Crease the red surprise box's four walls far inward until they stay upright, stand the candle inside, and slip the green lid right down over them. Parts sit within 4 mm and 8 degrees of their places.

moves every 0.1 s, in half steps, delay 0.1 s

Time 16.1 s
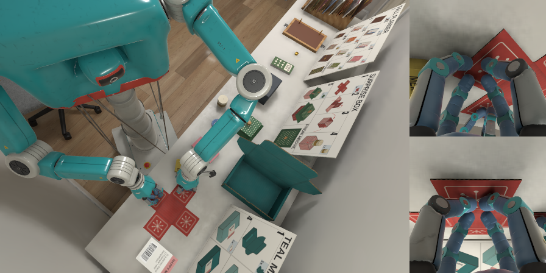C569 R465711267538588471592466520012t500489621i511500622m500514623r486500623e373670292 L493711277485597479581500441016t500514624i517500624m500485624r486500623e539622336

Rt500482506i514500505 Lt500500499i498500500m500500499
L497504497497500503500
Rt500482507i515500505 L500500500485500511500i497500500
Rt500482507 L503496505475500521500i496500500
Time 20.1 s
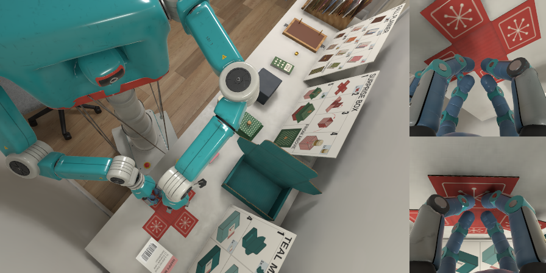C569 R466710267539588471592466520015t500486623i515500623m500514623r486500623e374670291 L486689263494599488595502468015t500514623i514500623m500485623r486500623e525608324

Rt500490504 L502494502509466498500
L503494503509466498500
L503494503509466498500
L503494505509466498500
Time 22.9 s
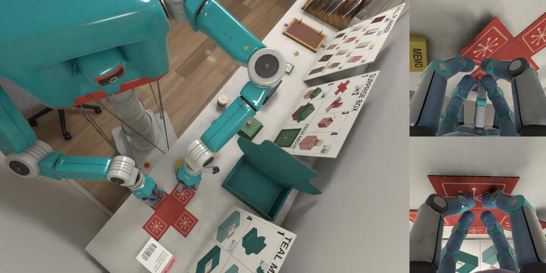C569 R466710267539588471592466520014t500486622i515500623m500514623r486500623e374670292 L493698277478593470580500439015t500514623i514500623m500485623r486500623e545611340

L500502500
L500512498
Ri508500505 L502524498
L501530496
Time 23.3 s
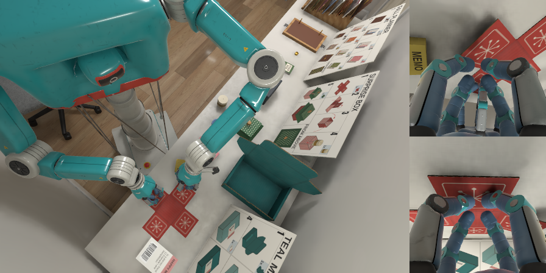C569 R466710267539588471592466520014t500486622i515500623m500514623r486500623e374670292 L493701277478593470579500439015t500514623i514500623m500485623r486500623e545612340

Rt500492505 L497528495500502500500
Rt500492504i509500504 L498526498e490514491
L503522503
L505522503
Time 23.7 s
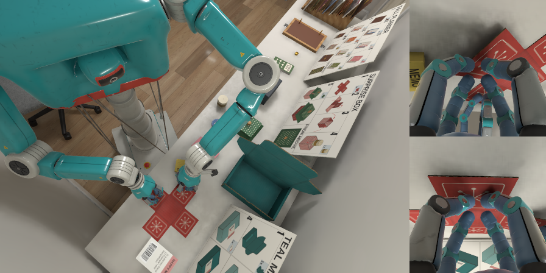C569 R465710267539588471592466520014t500486623i514500624m500514623r486500623e374670292 L493707277477593470579500439015t500514623i514500623m500485623r486500623e543616339

L503524503
Ri510500503 L503518505
L505508505
L505502503
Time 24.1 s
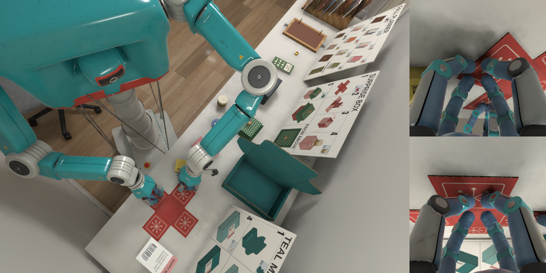C569 R465710267539588471592466520014t500487623i514500624m500514623r486500623e374670292 L494711278477593470579500439015t500514623i512500622m500485623r486500623e543619339

Ri510500503 Li503500501
Li504500502
Ri510500503 Li505500502m500500501
Rt500491503
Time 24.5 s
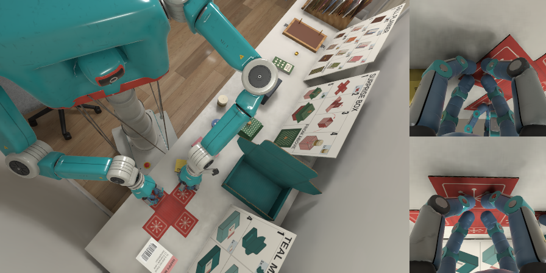C569 R465710267539588471592466520014t500487623i514500623m500514623r486500623e374670292 L494711279477593470579500439015t500514623i511500622m500486623r486500623e543619339

Ri510500503 L500498498i506500502
L497498495
Ri510500503 L492498488i506500502
L488498483
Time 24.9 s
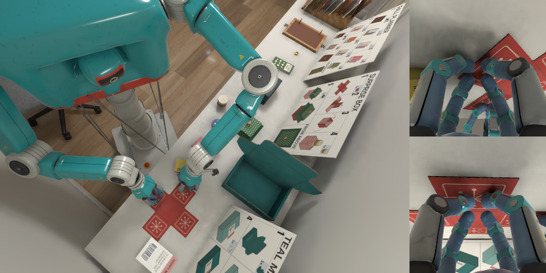C569 R465710267539588471592466520014t500487622i514500623m500514623r486500623e374670292 L494711278477593470579500439015t500514623i514500623m500485624r486500623e543619339

L491500488
R496518499
hold
Li500500502
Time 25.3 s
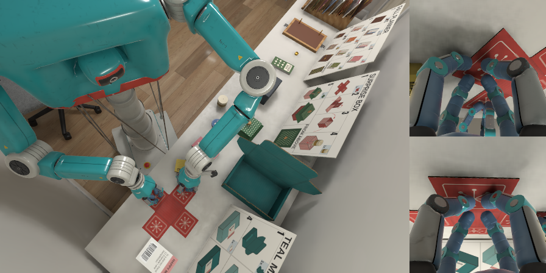C569 R465710267538588471592466520014t500487622i514500623m500514623r486500623e374670292 L493710277478593471579500439015t500514623i518500623m500485624r486500623e542619338

L497502495497500503500i499500502
Rt500490504i510500504 L500500500490500510500i498500502
L503498505482500514500i497500501
L501486504478500517500i497500500
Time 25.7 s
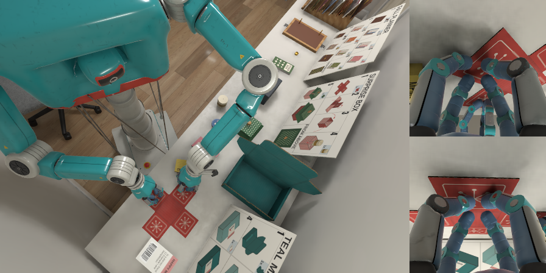C569 R465710267539588471592466520014t500487622i514500623m500514623r486500623e374670292 L494710277474591466579500439015t500514623i517500625m500485624r486500623e543620340

L498474500477500519500i498500499
L495464495477500519500i496500498
L492460490480500518500i495500497e520506529
Rt500490505 L486460482482502514500i493500497e511500515
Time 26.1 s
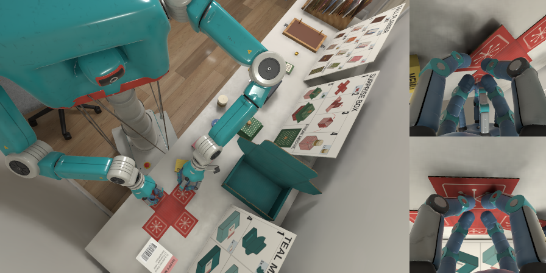C569 R465710267538588471592466520014t500487622i514500623m500514623r486500623e374670292 L494704277464580452580500439015t500514623i519500626m500485624r486500623e550622348

Ri510500505 L477464474488502509500i492500497
L468470462i493500498
L461478454502500498500i497500499
Rt500489504 L462484452512500492500i503500502e455470436
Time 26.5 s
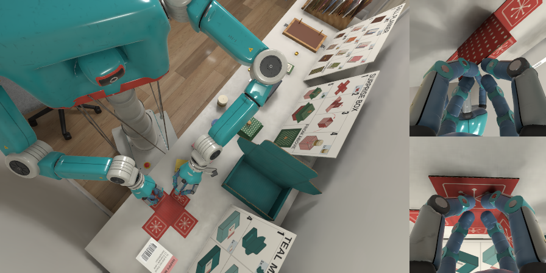C569 R465710267538588471592466520014t500487623i514500623m500514623r486500623e374670291 L489696271459574447579500439015t500514623i507500620m500486624r486500623e550621349

L466490453517500488500i505500503e444466430
L469498456513500489500i507500504e447482443
L472506459i508500504e456500459
L477514456502500498500i509500504
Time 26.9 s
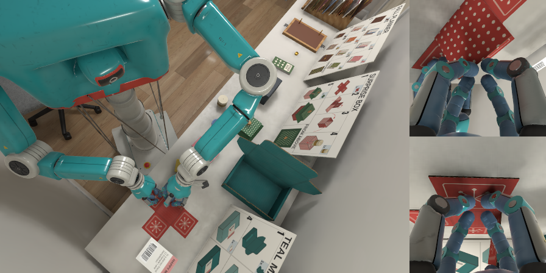C569 R465710267539588471592466520014t500487623i514500623m500514623r486500623e374670291 L481695260465582454579500439015t500514623i510500622m500486624r486500623e538616334

L478520452i507500502
Ri511500504 L482530455503500497500i501500500
L486540462505500495500
L488546473506498493500
